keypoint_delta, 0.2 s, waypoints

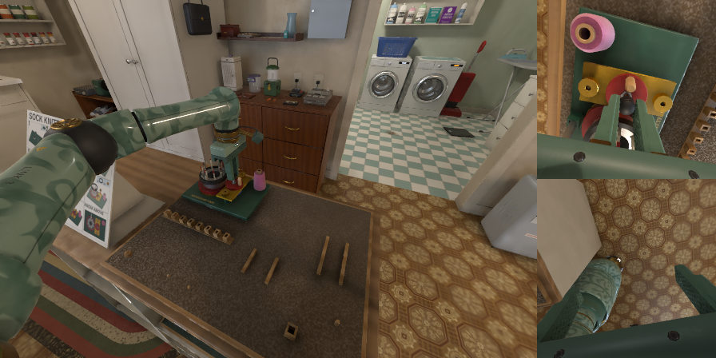R 447 237 23, 0 100 -1, 91 0 -41, 110. L -110 367 508, 0 100 0, -41 0 -91, 17. Base. Camera 469, 0 60 80, 100 0 0

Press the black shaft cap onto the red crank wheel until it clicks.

R500500500 L499503501507499514494499484 B500500500
